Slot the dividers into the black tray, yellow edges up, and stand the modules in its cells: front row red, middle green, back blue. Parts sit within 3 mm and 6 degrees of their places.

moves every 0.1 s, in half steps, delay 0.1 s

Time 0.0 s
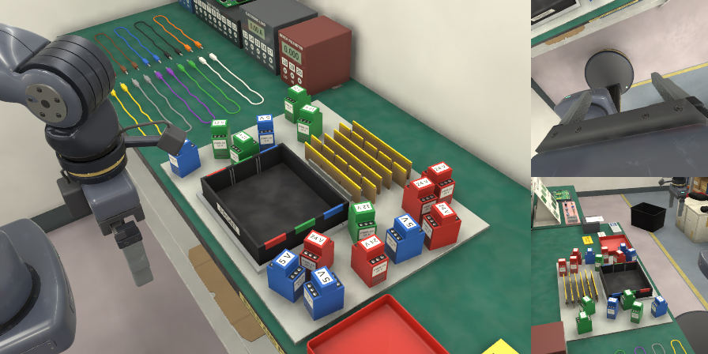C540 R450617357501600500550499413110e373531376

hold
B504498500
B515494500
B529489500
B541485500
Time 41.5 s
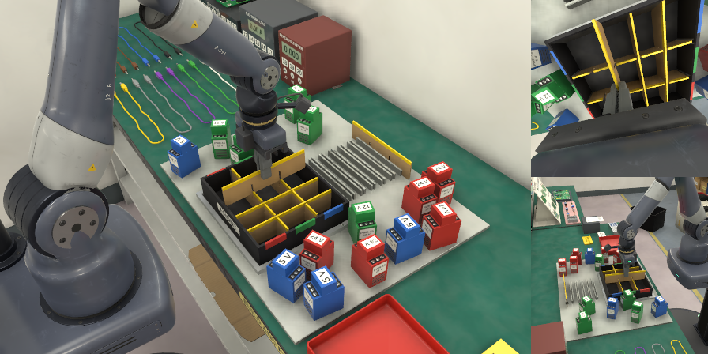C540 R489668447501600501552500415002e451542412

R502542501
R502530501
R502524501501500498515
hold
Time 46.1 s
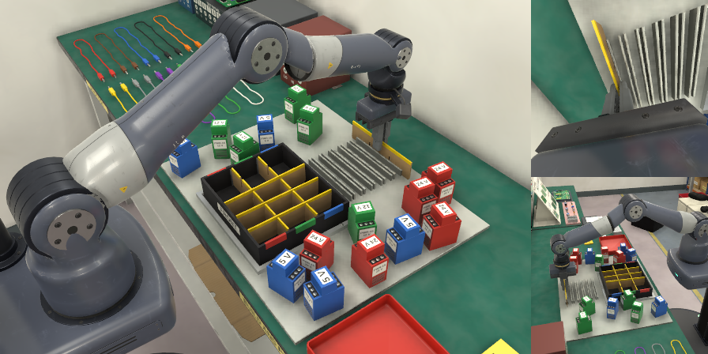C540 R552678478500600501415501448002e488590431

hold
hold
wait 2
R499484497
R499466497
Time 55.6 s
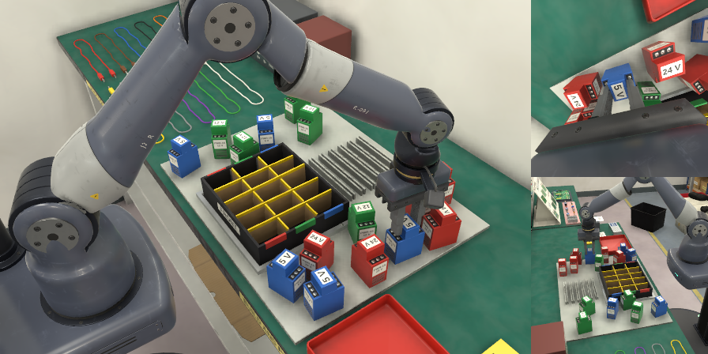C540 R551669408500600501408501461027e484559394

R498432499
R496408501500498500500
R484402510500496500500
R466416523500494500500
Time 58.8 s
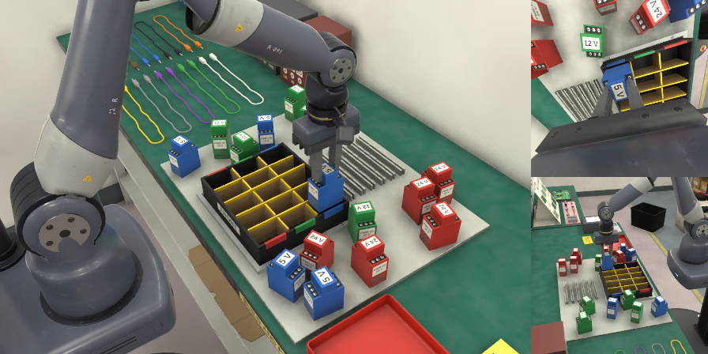C540 R518660431500600501414500448027e463545404

R499538497
R501524498
R501514498501500498516
hold
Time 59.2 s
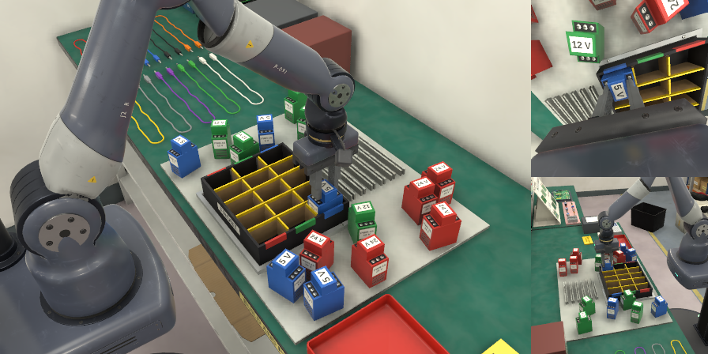C540 R518668431500600501414500448029e466548405

R498500499
hold
hold
hold
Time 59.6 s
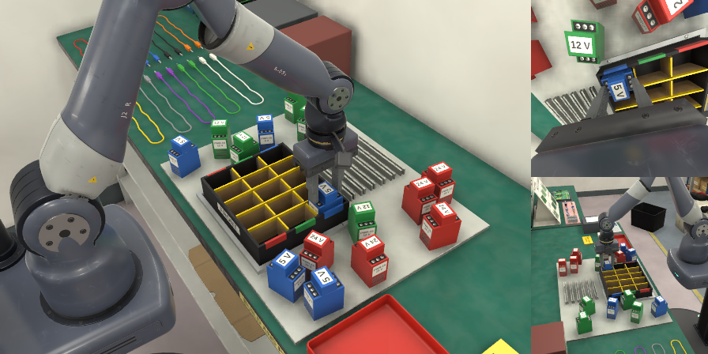C540 R518668431500600501414501448043e466548405

R499484497
R499470497500498500500
R499458497500488500500
R501452498500474500500
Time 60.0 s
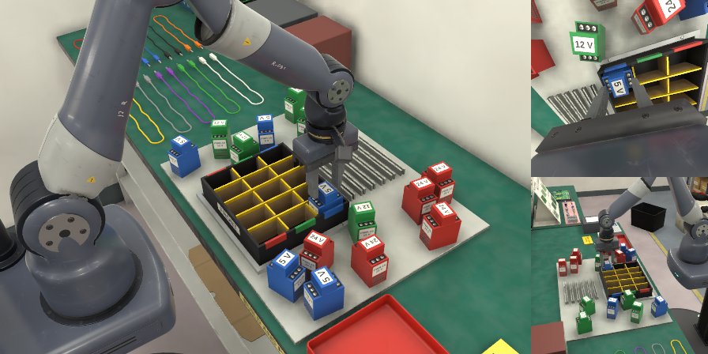C540 R518664431500600501415501447043e465546404

R511460491500458500500
R521474479500444500500
R530486472500438500500
R538494468500438500500
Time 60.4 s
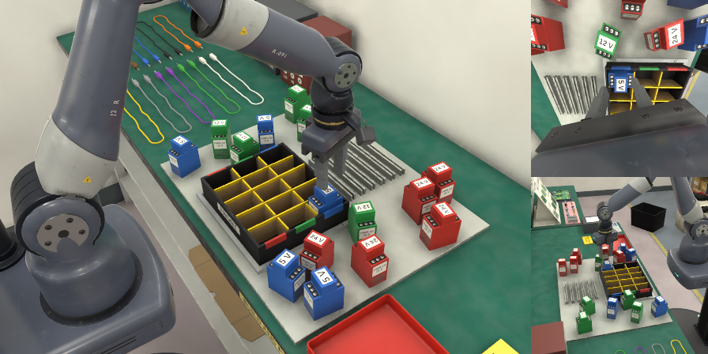C540 R522656427501600501444501417043e462544401

R538500466500438500500
R538504466500436500500
R536508467500436500500
R532514472500440500500
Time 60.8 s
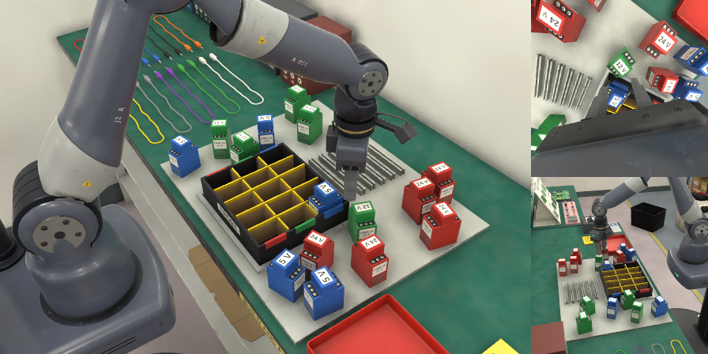C540 R531657420500600501489501401043e468547398

R521516481501452498500
R509516490501466498500
R501508496498482499500
R500502500498494499500
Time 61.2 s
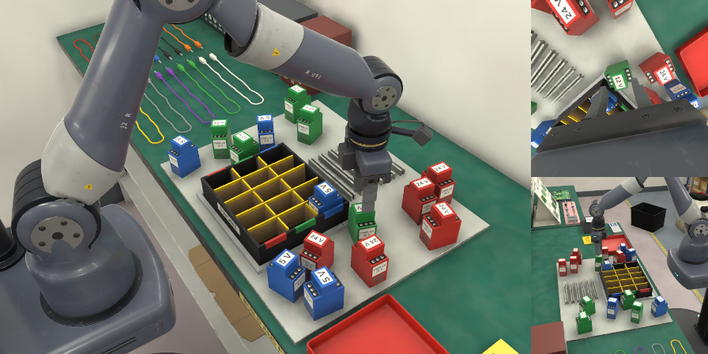C540 R534661418500600501515501401043e471549398

hold
R498498499
hold
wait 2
R499508497
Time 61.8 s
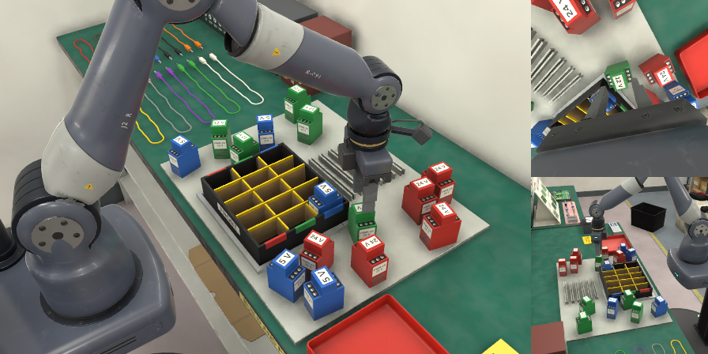C540 R534661418500600500516500401043e471549398

R499518497502500501500
R499528497
R498532499
R498528499
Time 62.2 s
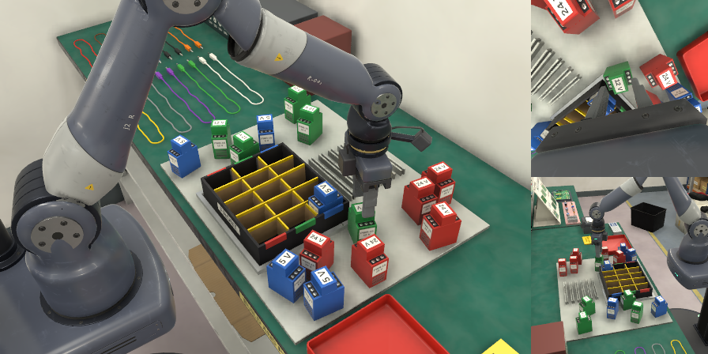C540 R534665418500600501516501401043e474551399

R498518499
hold
hold
R499500497500500500460
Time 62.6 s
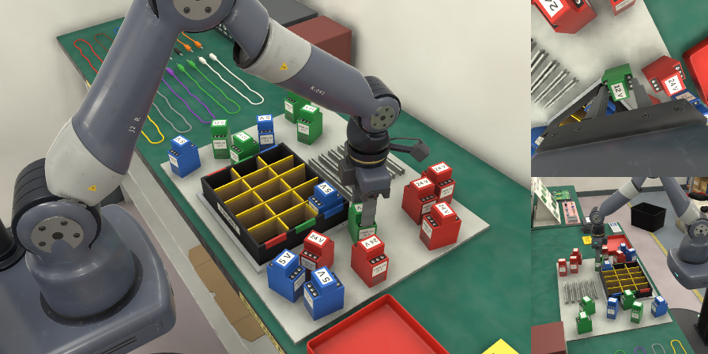C540 R534669418500600501516501401043e475552399

R499500497500500500460
R500498500500500500460
hold
hold
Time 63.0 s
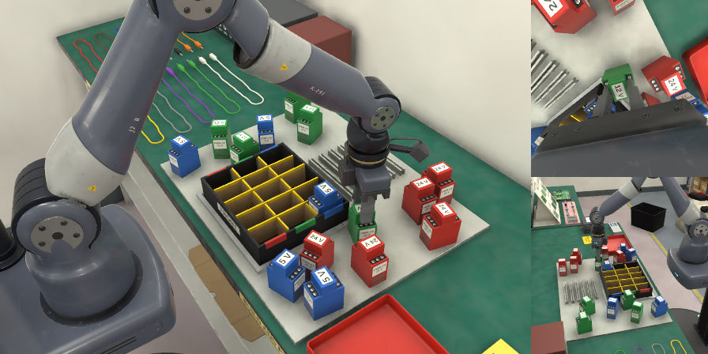C540 R534669418500600501516501401028e475552399

hold
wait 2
R498484499
R498466499501502498500
R494440498501512498500
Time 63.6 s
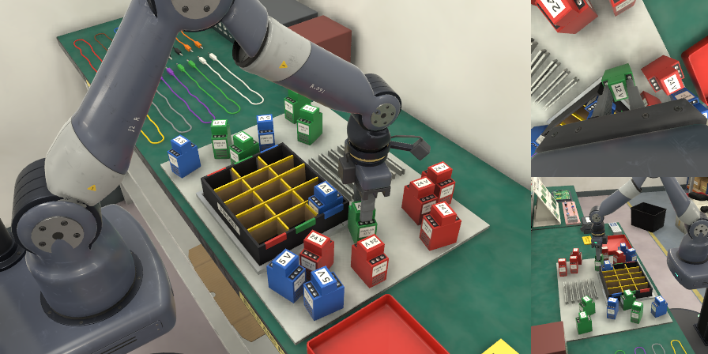C540 R534667418500600501516501401027e475552399

R490420499500524500500
R482412503500542500500
R472414504499556502500
R450428505499562502500
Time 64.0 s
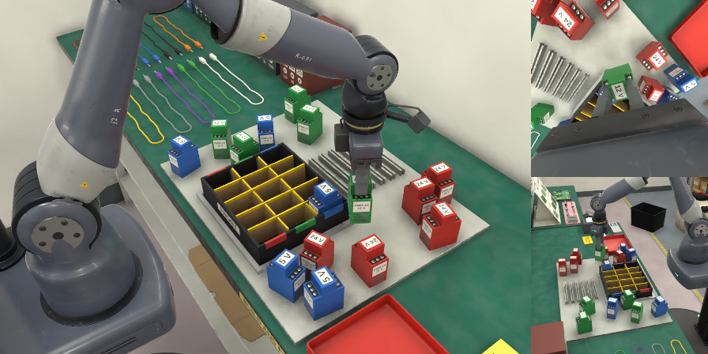C540 R530648418501600501486501401027e462543396

R432446508500564500500
R419472512500564500500
R414494513502564501500
R421508511502562501500
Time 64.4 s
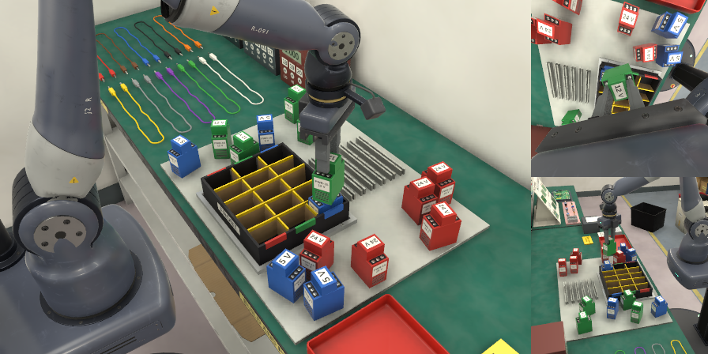C540 R516641421501600501446501416027e451537394

R439514508499560502500
R463518503499548502500
R483516501500534500500
R494508500500518500500
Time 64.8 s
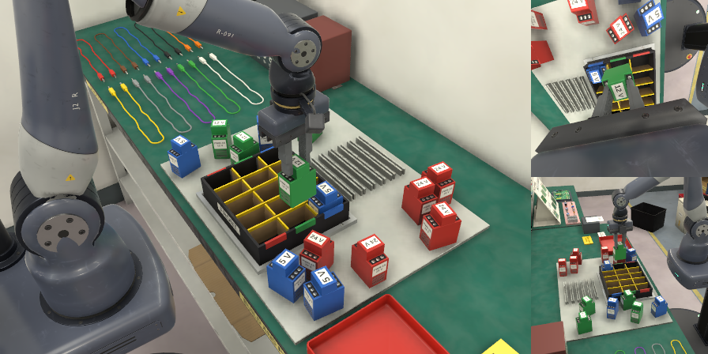C540 R504644422501600501417501444027e443535393

hold
hold
R501498498
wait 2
R500510500
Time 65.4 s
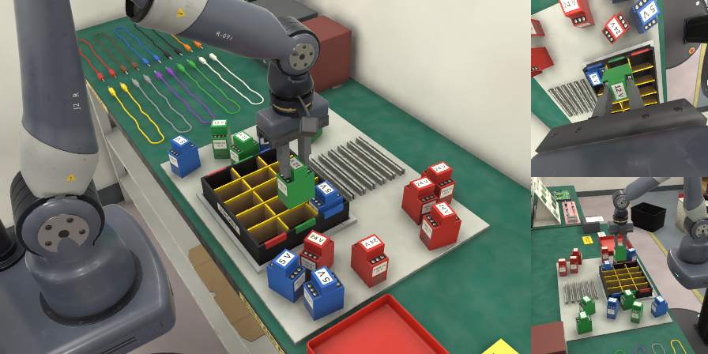C540 R504645422501600501415501448027e443535393

R500524500499500502500
R500544500
R500560500
R500566500
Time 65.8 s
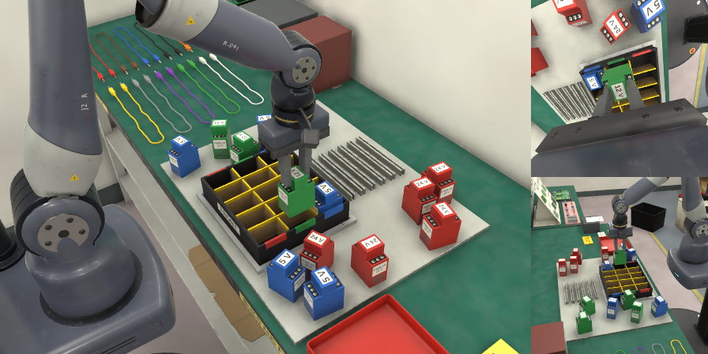C540 R504654423499600500415500448027e449537396

R501564498
R499552497
R498538499
R500522500
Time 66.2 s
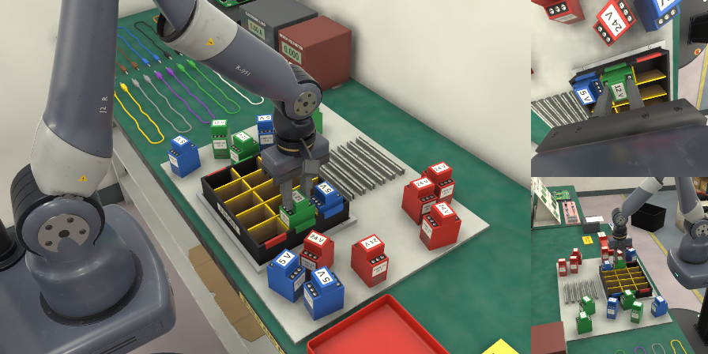C540 R504665423500600500415500448027e456541399

R501514498500500500516
hold
hold
hold
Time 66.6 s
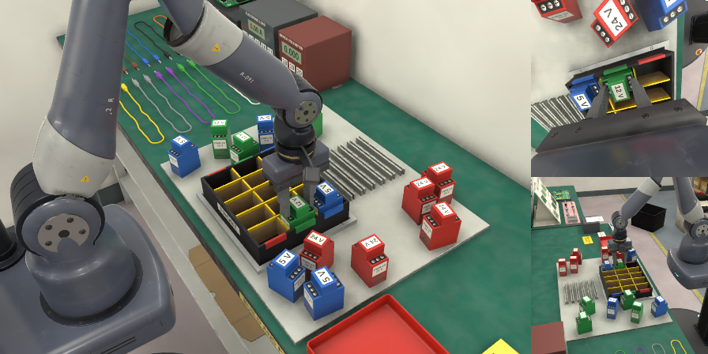C540 R504668423499600500415500448043e459542401

R498500499
hold
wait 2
R501486498
R501470498
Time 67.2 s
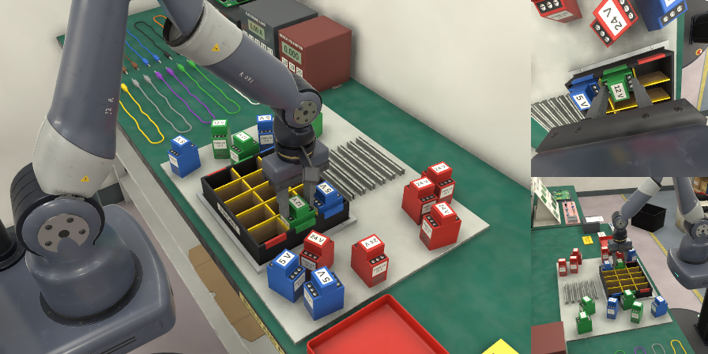C540 R504667423499600500415500448043e458542400

R501458498500496500500
R506454494500488500500
R521468481500472500500
R533488469500456500500
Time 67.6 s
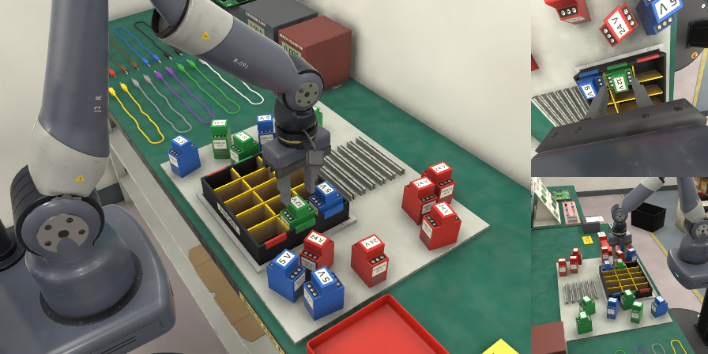C540 R507659421500600500421500439043e454539397

R541498463500444500500
R544500461501440498500
R544500461501440498500
R542500461500440500500
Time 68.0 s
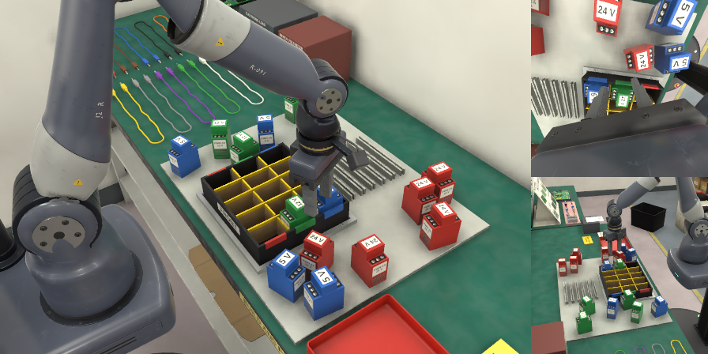C540 R516659412500600500454501411043e458541394

R544500461500438500500
R544500461501440498500
R542500461500440500500
R542500461500438500500
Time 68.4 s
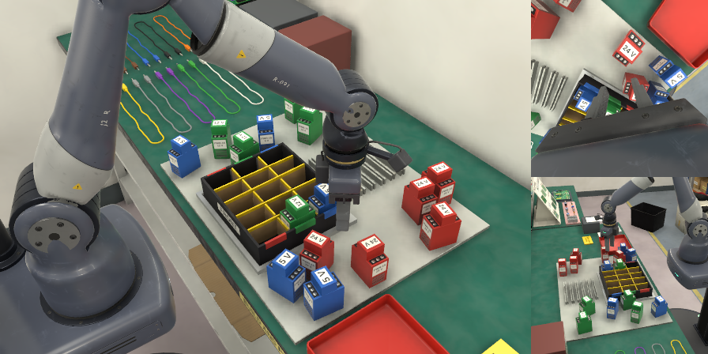C540 R526659404500600501499501400043e464543391

R541502465501438498500
R536504467501442498500
R524508476500456500500
R512508487500472500500
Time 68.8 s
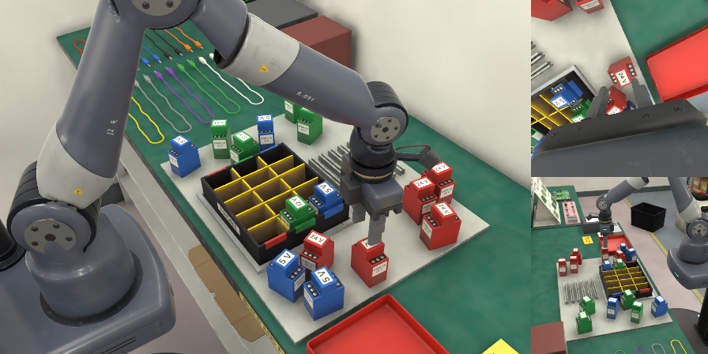C540 R533660397500600501540501408043e470546388

R504504495500486500500
R501500498
hold
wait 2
R501508498498500499500
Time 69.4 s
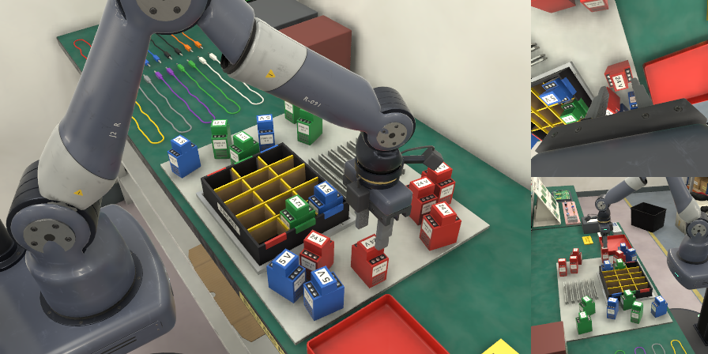C540 R534661396500600501546501411043e470547388

R501518498
R500528500498500499500
R498534499
R498528499
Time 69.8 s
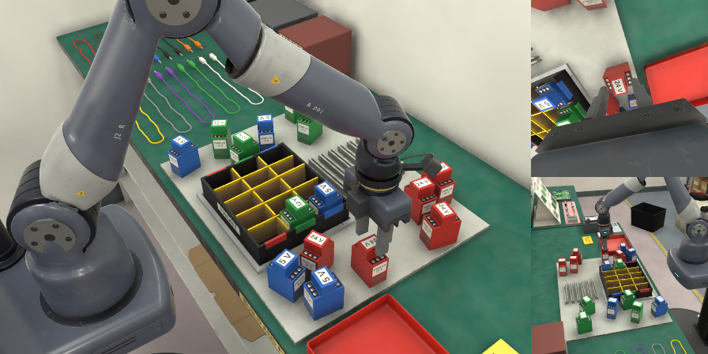C540 R534667396500600500546499411043e474550389

R498518499
hold
hold
R498498499501500498460
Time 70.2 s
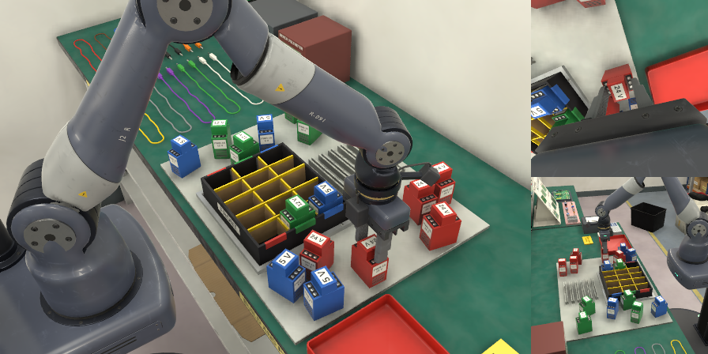C540 R534669396500600499546499411043e475551389

R498500499500500500460
R501500498500500500463
hold
hold
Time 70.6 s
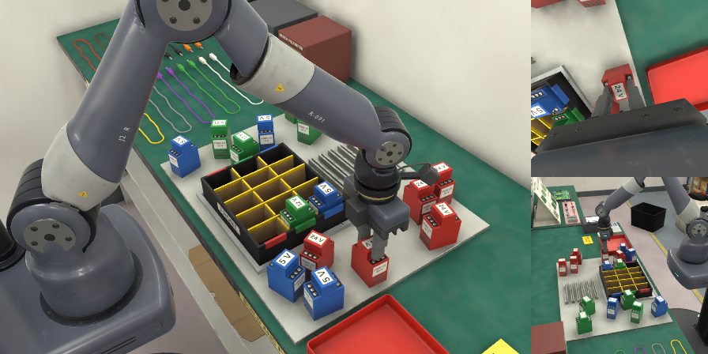C540 R534669396501600500546499411027e475551389

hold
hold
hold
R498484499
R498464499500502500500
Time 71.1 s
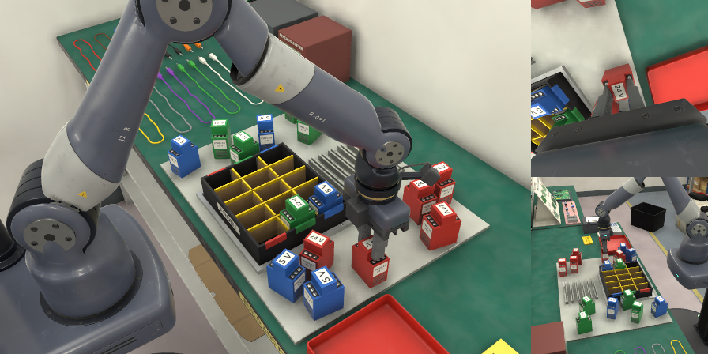C540 R534669396501600500546499411027e474550389

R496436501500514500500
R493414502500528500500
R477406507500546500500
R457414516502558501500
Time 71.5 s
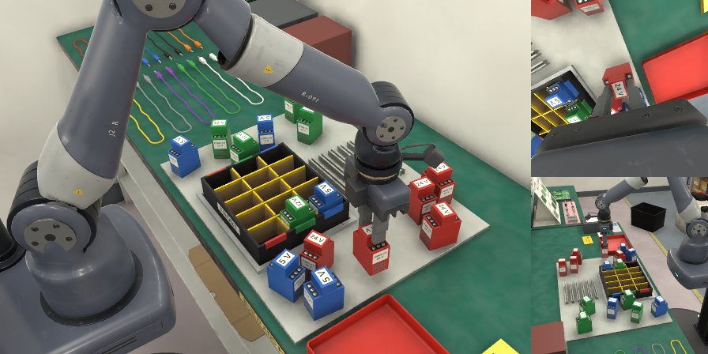C540 R533654397501600500531499405029e464543388

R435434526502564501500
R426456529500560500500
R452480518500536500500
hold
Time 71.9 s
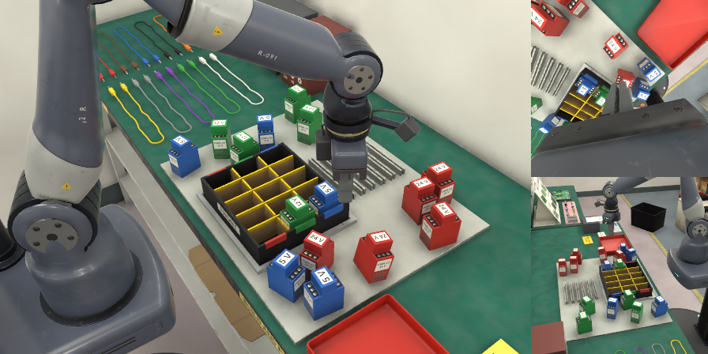C540 R520641402501600500488500401000e449536388

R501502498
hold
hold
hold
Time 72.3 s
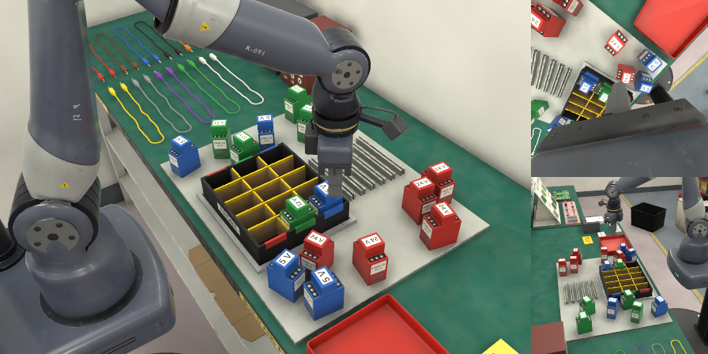C540 R519641402501600500486501401000e450536388

R512500495500496500540
R526502491500490500540
R547510485500480500540
R560524481500470500535
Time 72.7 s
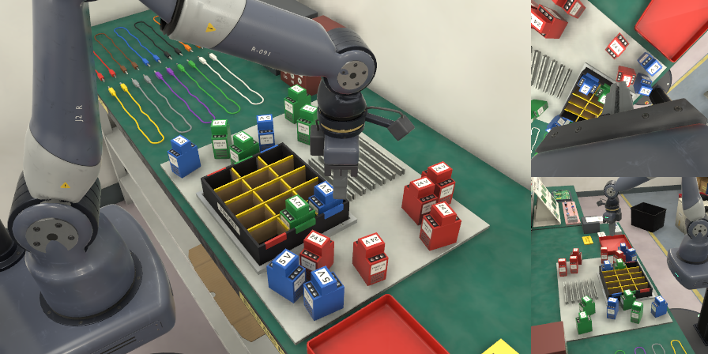C540 R522641401501600500489501401008e452537388

R555550484500462500500
R537572489500460500500
R519570493500462500500
R508554496500466500500
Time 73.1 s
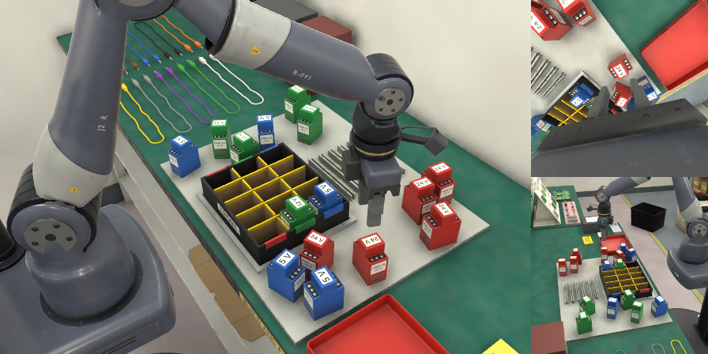C540 R534654398500600500520500402043e468545388

R501532498501476498500
R498520499501486498500
R498506499500494500500
hold
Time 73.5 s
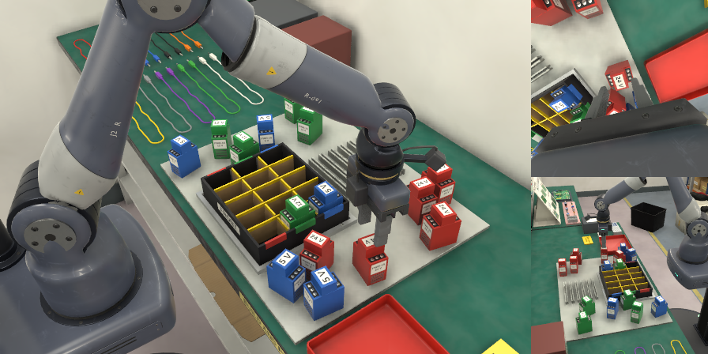C540 R534661398500600501535500406043e471547389

hold
R498500499
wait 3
R499508497
R499518497
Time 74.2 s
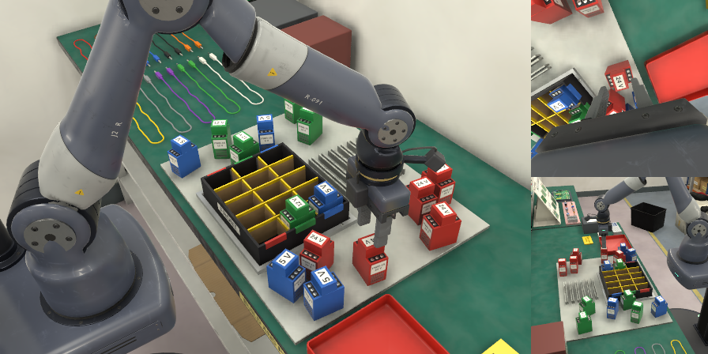C540 R534661398500600500535500406043e471547389

R501528498
R500534500
R498528499
R498516499
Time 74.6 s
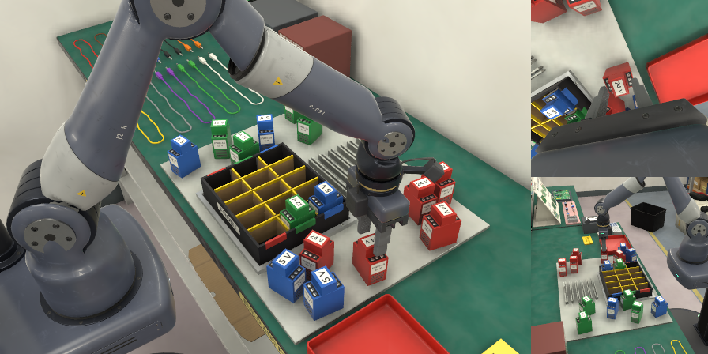C540 R535667397500600500535500406043e474550389

R498506499
hold
hold
R501500498501500498460
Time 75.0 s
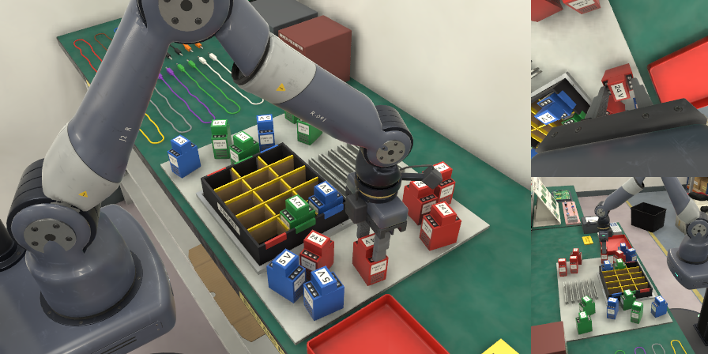C540 R535669397500600500535500406043e475551389

R501500498501500498460
R498498499500500500460
R498498499500500500466
hold
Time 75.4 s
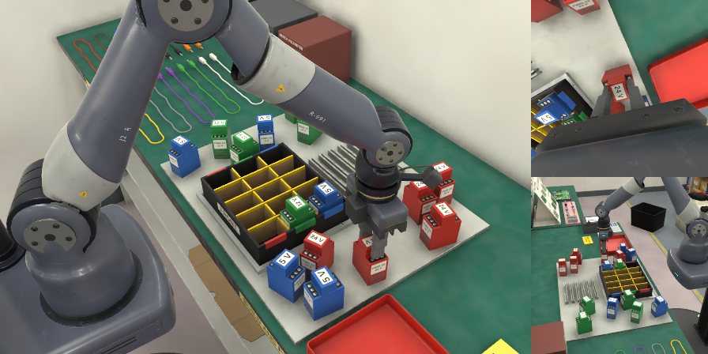C540 R535669397501600501535500406028e475551389

hold
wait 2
R498484499
R497466501
R493440502500510500500
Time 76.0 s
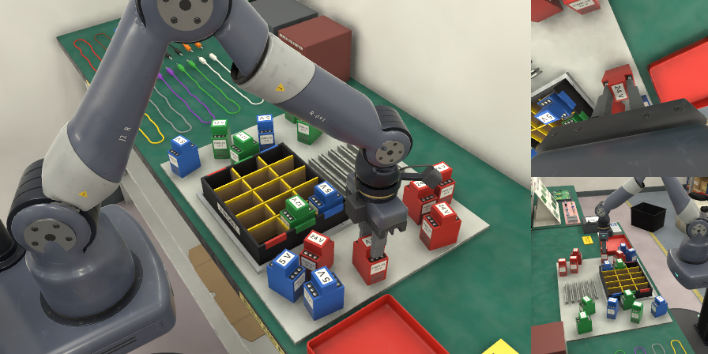C540 R535667397501600501535500406027e473549389

R486420504500524500500
R472408510500540500500
R455412515499554502500
R436430522499560502500
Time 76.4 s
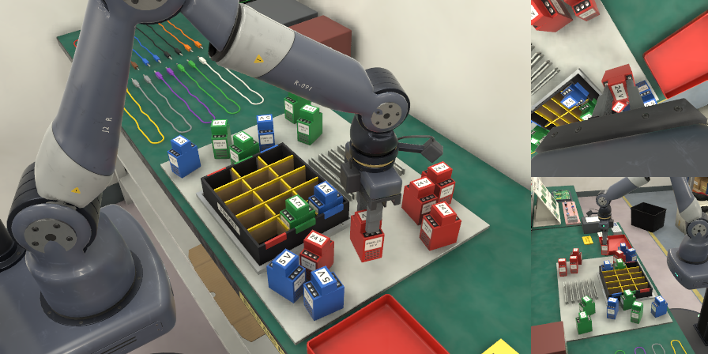C540 R530650399501600500513500401027e460541388

R420450527500562500500
R408472532500562500500
R403488534502562501500
R403500534502562501500
